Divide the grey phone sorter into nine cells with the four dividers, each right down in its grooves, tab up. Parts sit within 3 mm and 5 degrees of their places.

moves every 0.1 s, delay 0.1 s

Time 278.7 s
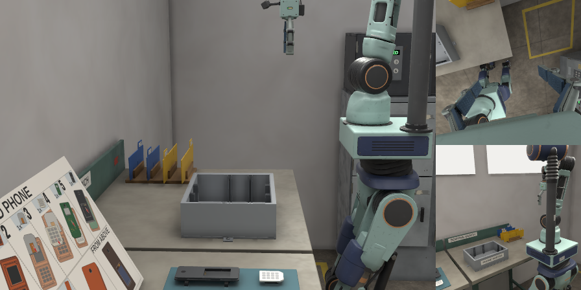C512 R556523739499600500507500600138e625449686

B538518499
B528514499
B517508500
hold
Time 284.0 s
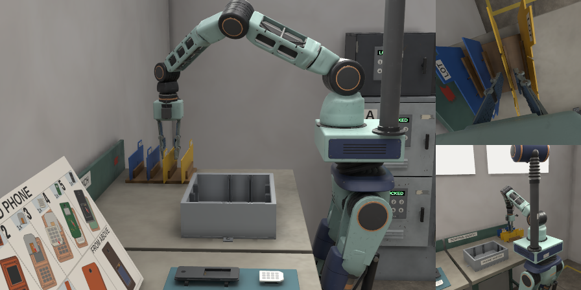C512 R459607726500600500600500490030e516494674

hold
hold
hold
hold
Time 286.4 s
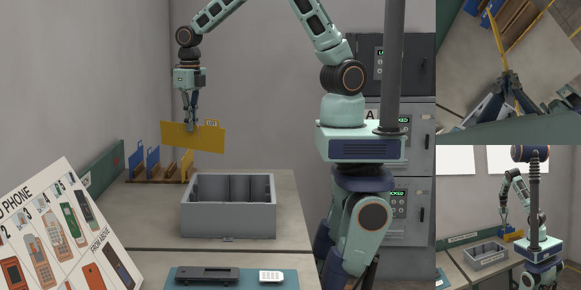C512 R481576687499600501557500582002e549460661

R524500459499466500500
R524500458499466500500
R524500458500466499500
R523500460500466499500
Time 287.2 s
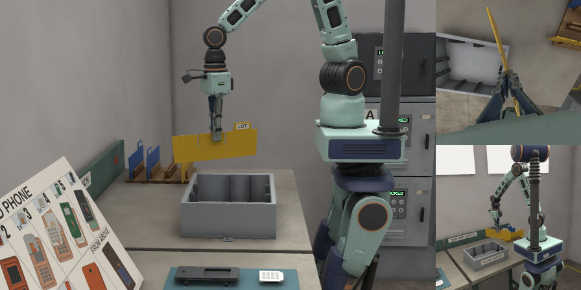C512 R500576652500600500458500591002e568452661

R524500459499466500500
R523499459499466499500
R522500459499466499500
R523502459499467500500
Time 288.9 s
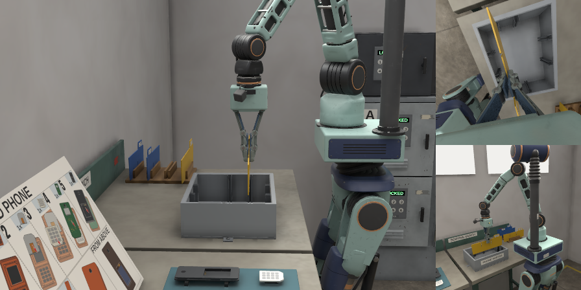C512 R522583614500600500400500507002e573452652

R501512499
R501514499
R500516500
R499518500
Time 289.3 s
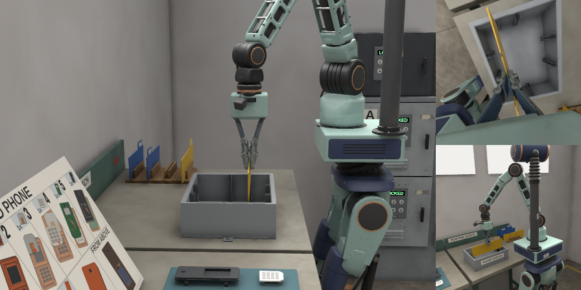C512 R522588613500600500400500508002e570453650

R500520500
R500522500
R500523500
R500523501
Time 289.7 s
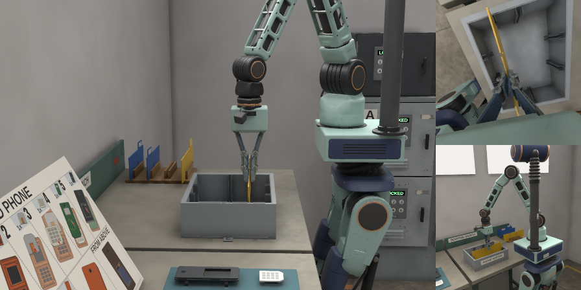C512 R522597613500600500400500508002e565456645

R500523501
R499518500
R499514499
R500509500
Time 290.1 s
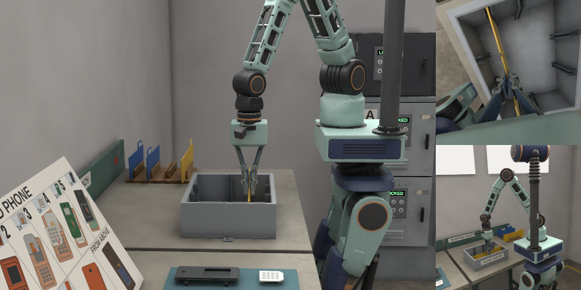C512 R522607613500600500400500508002e558461640

R500505500
hold
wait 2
R500500500500500500500
hold
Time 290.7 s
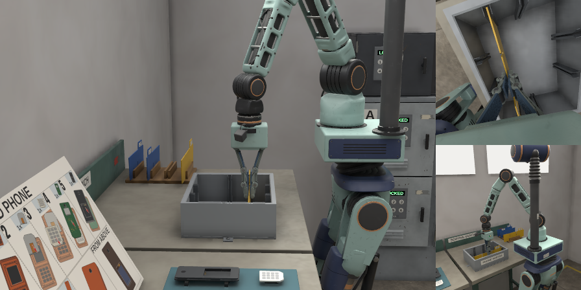C512 R522607613500600500400500508002e558462640

hold
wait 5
R500500500500500500524
hold
hold
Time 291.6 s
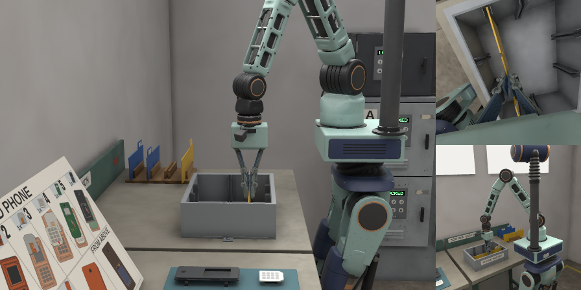C512 R522607613500600499400500508002e558462640

hold
hold
hold
R500499500
R500495500
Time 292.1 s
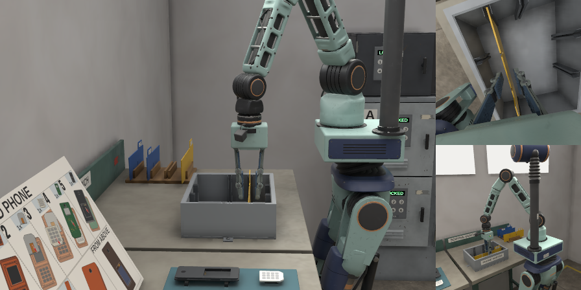C512 R522607613500600499400500508030e558462640

R500489501
R500477500
R500465501
R497458507
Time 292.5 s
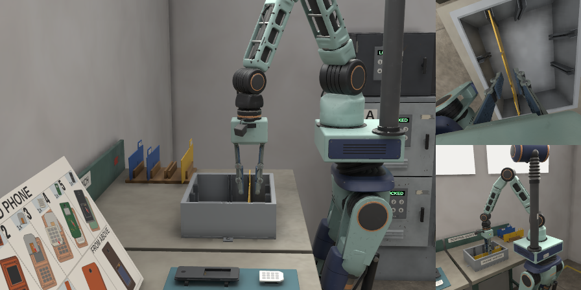C512 R522602614500600500400500508030e561459643

R493461516
R486471530
R482483542500501499500
R479492550
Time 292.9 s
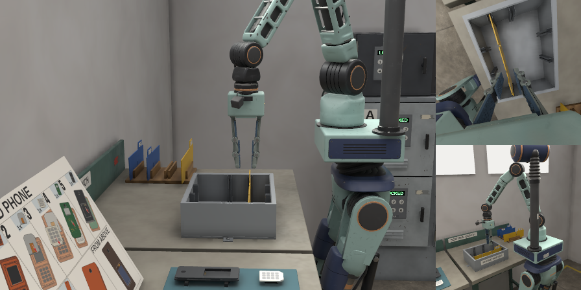C512 R519586620499600499400499507030e570452654

R478498551
R478501551
R478501551
R478500550
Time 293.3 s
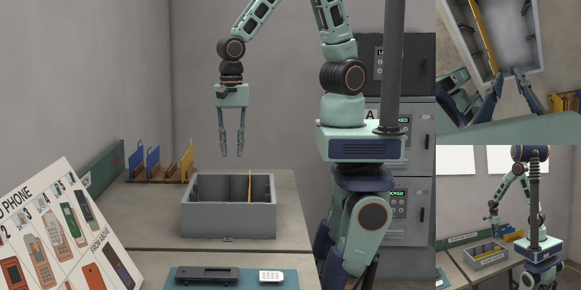C512 R509584642500600499400500508030e569452661

R477500551
R478500551501501500500
R478500551
R478500551e483507509
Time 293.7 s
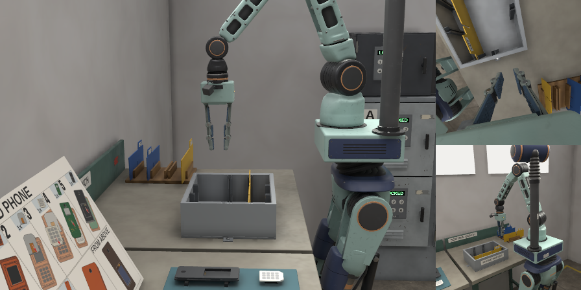C512 R500584664500600499400500509030e563453666

R477500551e481508509
R477500550
R478500550
R478500550500501501500
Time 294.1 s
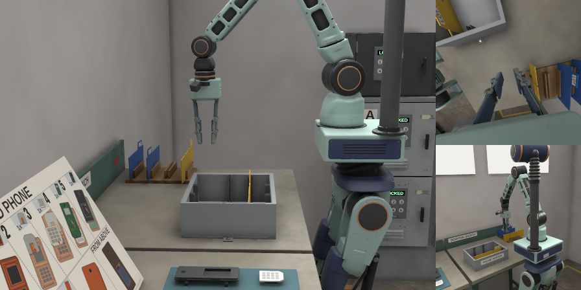C512 R490584687501600499400501509030e555456672

R478500551
R478501551
R479503549
R482506541
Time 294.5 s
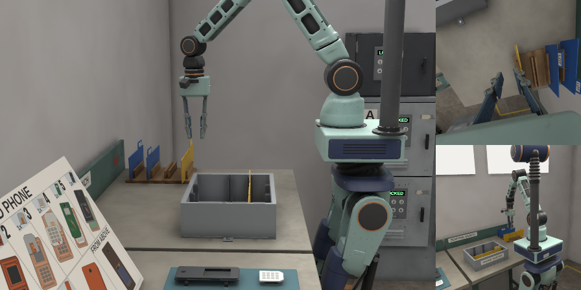C512 R481584709500600499400500510030e545462680

R486508531
R491509519
R495509511
R498506504
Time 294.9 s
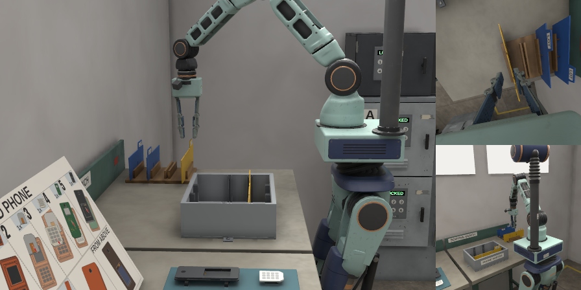C512 R475587723500600499401500510030e538468688

R499503502
hold
R500500500
hold
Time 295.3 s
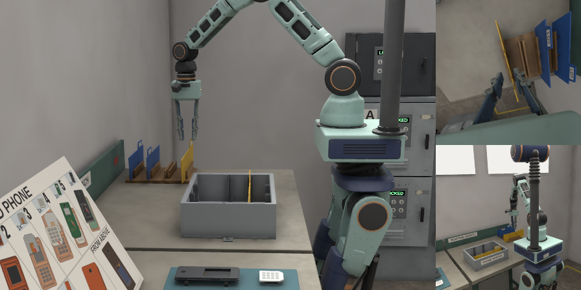C512 R474589725500600499401500510030e537469689

hold
R500505500
R499512500501500500500e493505497
R499521500e489510498
R498529499
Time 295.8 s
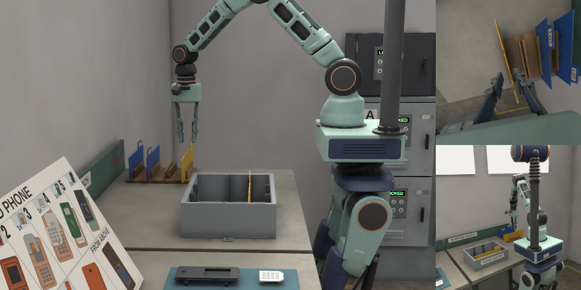C512 R474593725500600500400500510030e536470688

R499530500
R499526500
R500518500
R500510500
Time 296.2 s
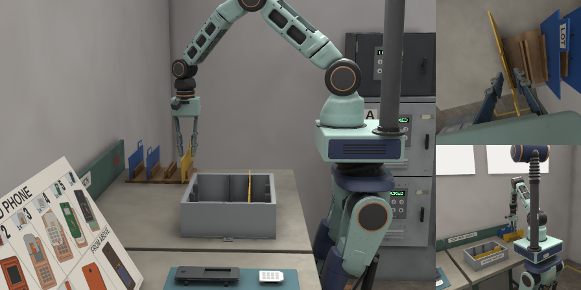C512 R474605724500600500401500510030e531476690

hold
R500500500
R500500500500500500470
hold
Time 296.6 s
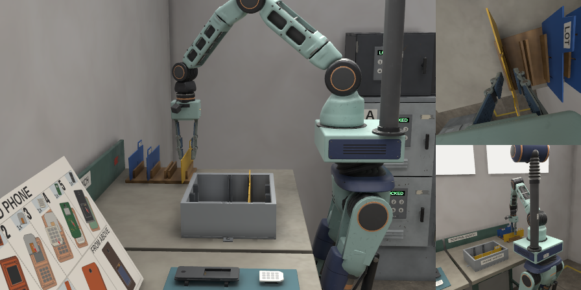C512 R474606725500600500401500510030e530477690

hold
hold
hold
hold
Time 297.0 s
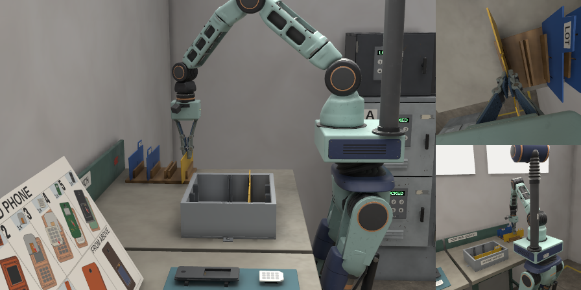C512 R474606725500600500401500510002e530477690

hold
hold
R500494500
R500487500
R501475500
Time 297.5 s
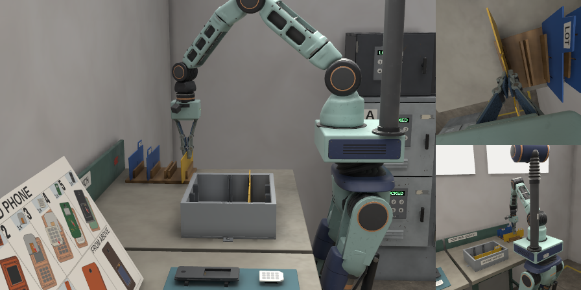C512 R474605725500600500401500510002e530477690

R501464500
R501454498
R502451494
R506459482e521480483
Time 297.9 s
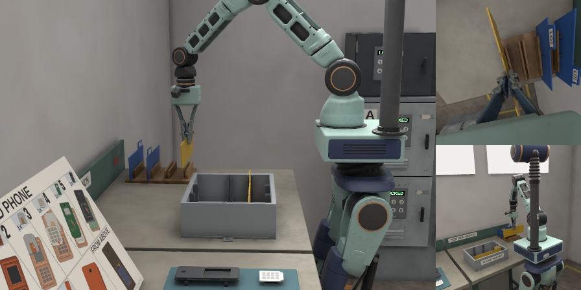C512 R474591724499600500401499510002e537470688

R509468468
R513481455
R515490450
R516497448
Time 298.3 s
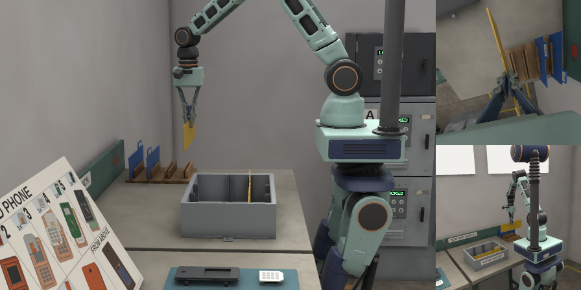C512 R478577712499600500401499510002e547461680

R516499447
R516500448
R516500448500499500500
R516500447
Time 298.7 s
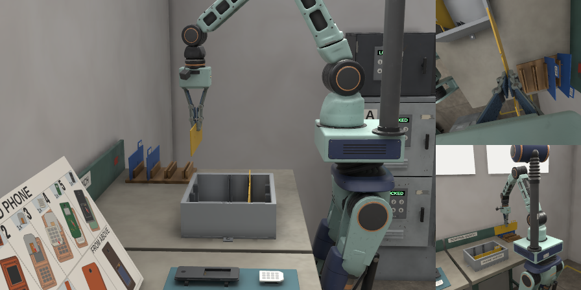C512 R484576689499600501401499510002e555456672

R516500447
R516500447
R516500448
R516500447499499499500
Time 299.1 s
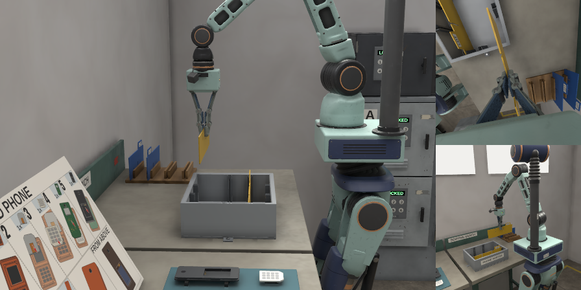C512 R491576666499600501400499509002e562453666

R516500447
R516500448
R516500448e507500484
R515500449
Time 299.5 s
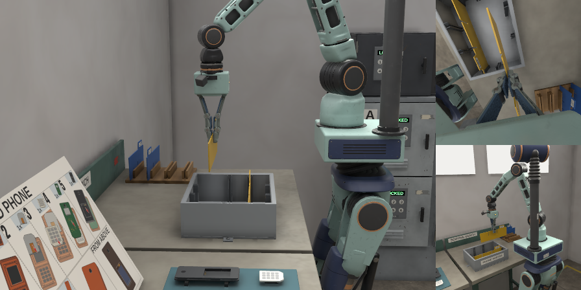C512 R498576643500600501400500508002e566453661

R515502449500499500500
R513503456
R511505466
R508506477
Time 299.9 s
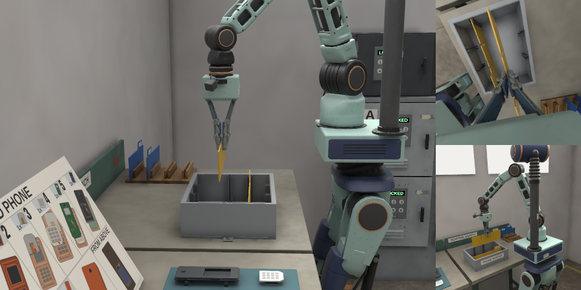C512 R504577622500600501400500507002e567454654

R504507487
R501505494
R500503498
hold
